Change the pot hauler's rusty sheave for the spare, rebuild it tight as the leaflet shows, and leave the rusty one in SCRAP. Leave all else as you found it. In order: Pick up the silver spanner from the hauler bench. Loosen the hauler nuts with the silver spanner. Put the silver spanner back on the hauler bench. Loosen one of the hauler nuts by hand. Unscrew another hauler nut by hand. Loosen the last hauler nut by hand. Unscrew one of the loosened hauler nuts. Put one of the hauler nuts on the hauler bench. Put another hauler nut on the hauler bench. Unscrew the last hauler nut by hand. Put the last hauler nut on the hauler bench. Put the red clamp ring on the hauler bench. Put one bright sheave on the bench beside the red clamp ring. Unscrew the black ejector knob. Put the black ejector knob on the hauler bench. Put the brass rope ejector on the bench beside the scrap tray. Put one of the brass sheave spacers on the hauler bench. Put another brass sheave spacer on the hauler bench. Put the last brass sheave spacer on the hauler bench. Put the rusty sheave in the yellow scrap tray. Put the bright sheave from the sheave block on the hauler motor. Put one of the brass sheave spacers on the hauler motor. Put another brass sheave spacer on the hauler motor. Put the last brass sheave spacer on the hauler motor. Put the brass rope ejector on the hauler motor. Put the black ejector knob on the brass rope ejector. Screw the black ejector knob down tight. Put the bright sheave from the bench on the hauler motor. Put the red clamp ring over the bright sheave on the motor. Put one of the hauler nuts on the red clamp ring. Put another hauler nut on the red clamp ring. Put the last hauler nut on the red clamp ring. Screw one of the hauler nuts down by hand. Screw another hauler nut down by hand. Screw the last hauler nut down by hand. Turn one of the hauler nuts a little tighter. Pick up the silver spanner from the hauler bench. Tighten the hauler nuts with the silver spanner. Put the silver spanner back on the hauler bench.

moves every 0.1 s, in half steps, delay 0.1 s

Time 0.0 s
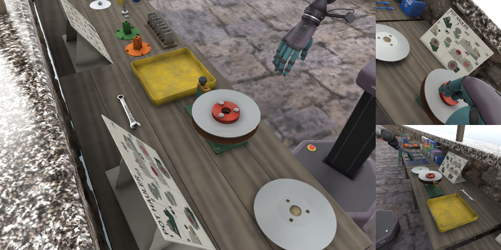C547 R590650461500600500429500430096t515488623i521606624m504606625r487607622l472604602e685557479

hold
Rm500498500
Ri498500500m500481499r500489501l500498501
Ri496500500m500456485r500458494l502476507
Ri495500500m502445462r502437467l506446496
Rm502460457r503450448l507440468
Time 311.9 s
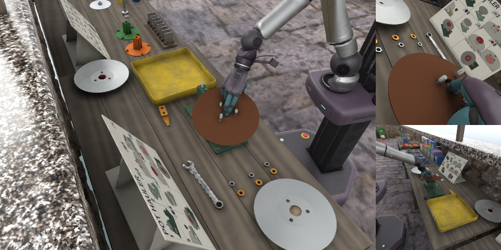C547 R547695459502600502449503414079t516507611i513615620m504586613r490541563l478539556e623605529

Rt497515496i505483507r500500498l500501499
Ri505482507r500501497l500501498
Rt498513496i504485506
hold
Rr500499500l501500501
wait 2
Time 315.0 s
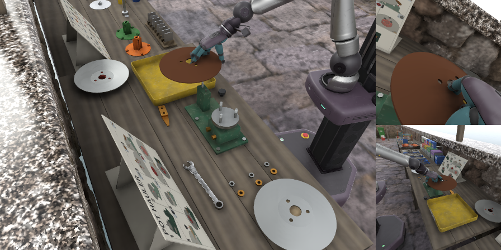C547 R518680504487598484404484479078t522507611i510615619m503584610r490540561l479540556e633601531

R430494613499548506500
R431504607499548506500
R439528594500546502500
R448554574500544500500
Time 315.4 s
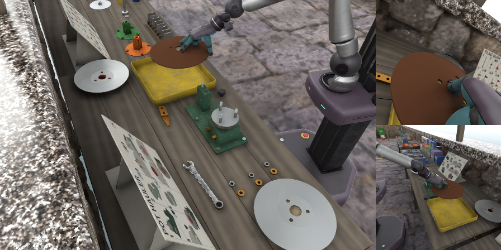C547 R508681522484598487401484505078t522507611i510615619m503584610r490540561l479540556e625603528

R465580545499536496500
R479596520499530494500
R490596502501522494500
R497586494501516494500
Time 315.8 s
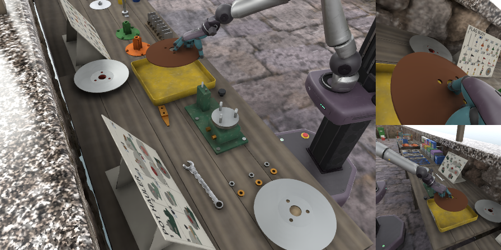C547 R502692529486598488403489523078t522507611i510615619m503584610r490540561l479540556e617607524

R501568494
R502548498
R502526500
hold
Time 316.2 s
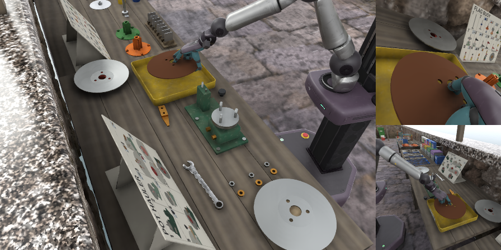C547 R502707528491599488405495529078t522507611i510615619m503584610r490540561l479540556e609612520

hold
hold
R502490500505500507500
hold
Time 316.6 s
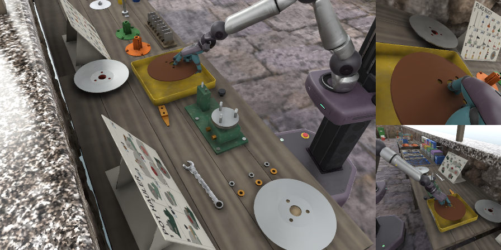C547 R501708528491599488405495529078t522507611i510615619m503584610r490540561l479540556e609612520

R502490500506500509500
R502488500506500509500
hold
R502488502
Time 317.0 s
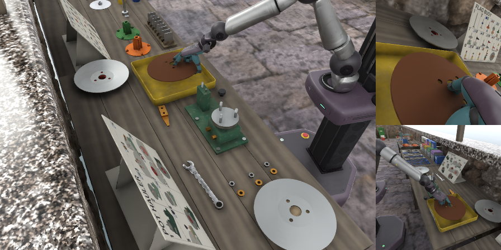C547 R501709528490599489405493529078t522507611i510615619m503584610r490540561l479540556e609612519

hold
R502490502
R504494499505494505500
R506500497505486507500
R507506495507480507500
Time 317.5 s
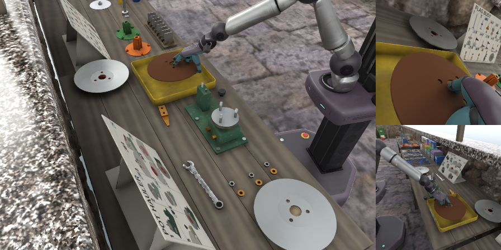C547 R502709528489599490404493528078t522507611i510615619m503584610r490540561l479540556e609612519

R509508494507478507500
R508514497505484507500
R506522497503490508500
R504526499
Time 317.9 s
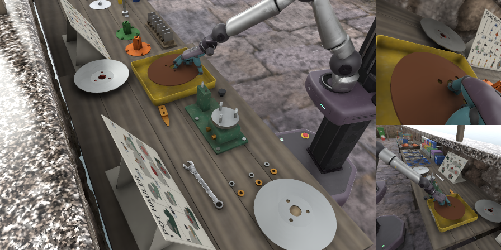C547 R503713527490599491402492517078t522507611i510615619m503584610r490540561l479540556e609613526

R502526500
R502516498
hold
hold
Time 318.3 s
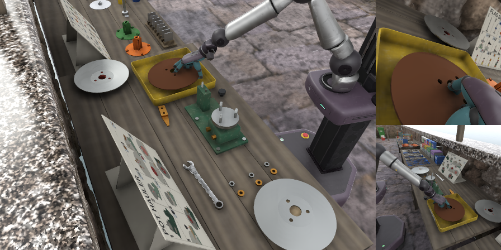C547 R503717527490599491402491517078t522507611i510615619m503584610r490540561l479540556e607615527

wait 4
R502488500
hold
hold
R502490500
R502496500
R502500500
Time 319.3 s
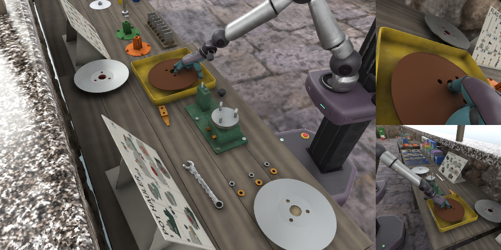C547 R503718527490599491402491517078t522507611i510615619m503584610r490540561l479540556e607615527

R502504500
R500504500501498506500
R500504500
R500504500
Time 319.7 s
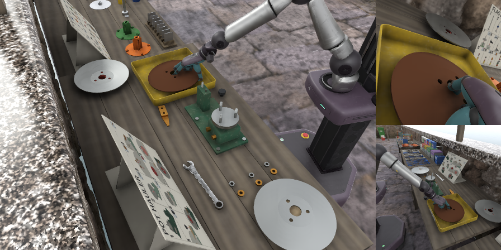C547 R502720527490599491402491516078t522507611i510615619m503584610r490540561l479540556e606616527

R502506500
R504506499
R504504499500500502500
hold
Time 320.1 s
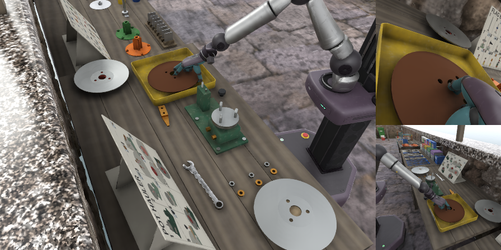C547 R502721527487599491402489516078t522507610i510615619m503584609r490540560l479540556e605617528

R502490500500500502500
hold
hold
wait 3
R502490502500500500500t499499503i500505497m502476489r500500501
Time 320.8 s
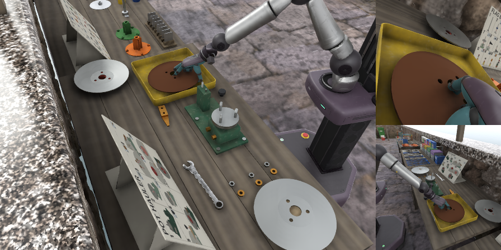C547 R502721527488599491402489516078t522507611i510615619m503584609r490540560l479540556e605617528

Rt500500504m500505503r500500501
Rt500503504i501504498r500500501
Rt497507504i506504498m502507502
Rt496509504i506504499m503508501r500500499
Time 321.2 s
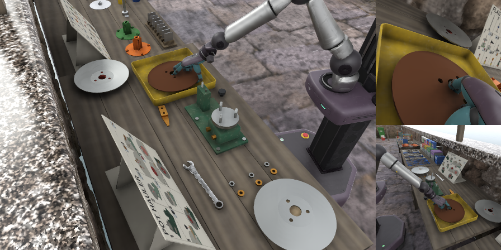C547 R503720527490599490402491516085t524506615i512621616m503591614r490540561l479540556e605617528

Rt494508504i506504498m504508500
Rt493505504i506503499m504508500
Rt494504504i506497502m504508499
Rt494504504i506496503m502507500
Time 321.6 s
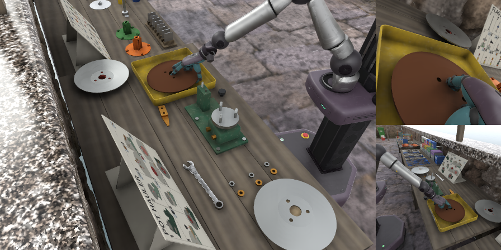C547 R503719527490599490402491516092t523506618i518624615m506602615r490540561l479540556e606617528

hold
Rt495499502i500496502m496497503
R504518499499498496500t493503503i498496502m495497503
Rt492504503m495497503
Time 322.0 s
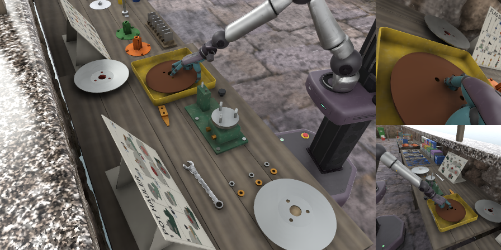C547 R502718527488599490402490517094t522505621i520621617m505609617r490540561l479540556e606616527

Rt492504503i500496502m495496503
Rt491504502i502496502m496496503
Rt492504502i505496503m497497503
Rt494506502m499497503
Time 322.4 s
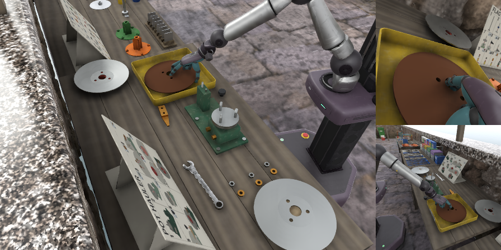C547 R502718527491599489402493516096t518503624i517622615m502613619r490540561l479540556e605617528

R511522502503500504500t496509501i506496503m501498503
R513520502503500508500t498509501i502498501m504499502
R516518501504500513500t499508502i499500500m505501501
R518516499505500517500t499508501i497502499m506504499
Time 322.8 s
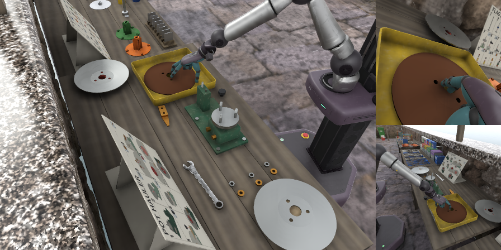C547 R502718527490599490402492516096t518503625i523618618m504616621r490540561l479540556e605616527

R522514496505500519500t499506501m504507498
R522514496t499503501m499506498
R522512496504498511500m496504499
R522504496
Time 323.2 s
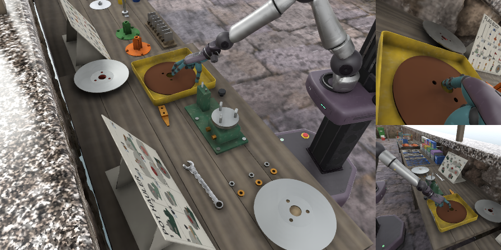C547 R504716526482598493403483516096t518510627i520620617m506623619r490540561l479540556e608614525

R522490496
R518470497500500502500
R512448498t500499500
R506434499i501500500m500500501
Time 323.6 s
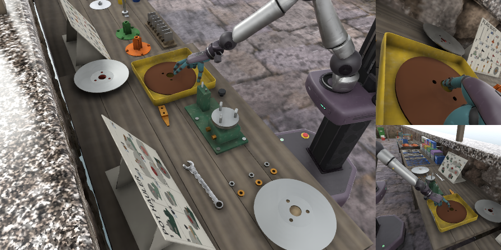C547 R506714526480598493403482515096t517509627i520620617m504624619r490540561l479540556e610612525

R504436499m500499502
R504454499i502500500
Rm500500501
Ri501502499
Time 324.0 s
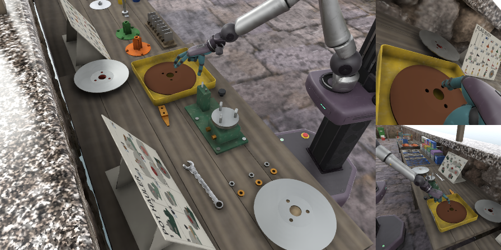C547 R507705526480598493403481516096t517510627i522618618m504623621r490540561l479540556e615608524

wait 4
Rm500500501
R500500502
hold
hold
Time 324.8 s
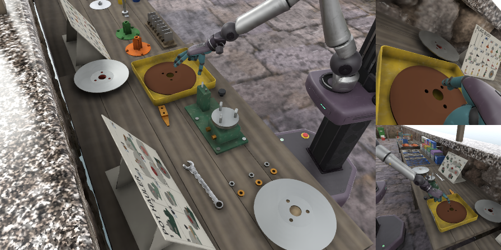C547 R507705526480598493403481516096t517510627i522621617m504624622r490540561l479540556e616608524

hold
R502496500t499495499i499497502m500494501r500500502l500499502
R502476500t498494496i493474508m500443494r500500505l500499504
R502450500500498500500t498496495m502422461
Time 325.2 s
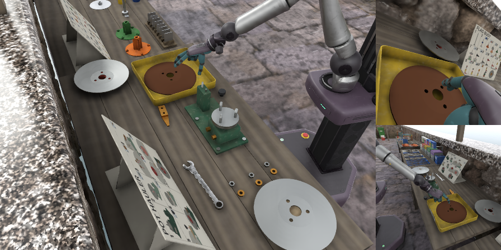C547 R507705526480598493403482516095t517508627i522618619m504618623r490540562l479540557e616608524

R502414500500492502500t498500492i495478504m502439449
R506390497499486504500t500507488i499484491
R517378481499480506500t501509485i500487487
R532382460499476508500t500505491i501490484
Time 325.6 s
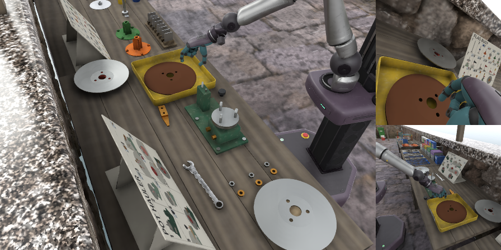C547 R507693526479598492403480512038t516511616i515585620m506544576r490540566l479539560e621605526

R551410428499474508500t500503494i500497493
R567442403499474506500t500503499i500499501
R574472388499474506500t501512497i501491500m500500498r500501498l500500498
R575488380499476506500t500503500i501496498m500501500r500501500l500500499
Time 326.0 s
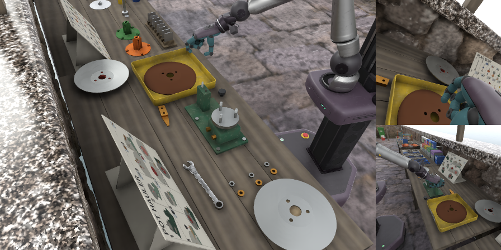C547 R514679515477597489403476499029t516517608i516579611m506543574r490540566l479539560e632601528

R560496376499476506500t500508499i501490495m500500498r500501498l500500498
R541498373499478506500t499494500i499505498m500500501r500500502l500500501
R524500370499478506500
R516500367497478507500
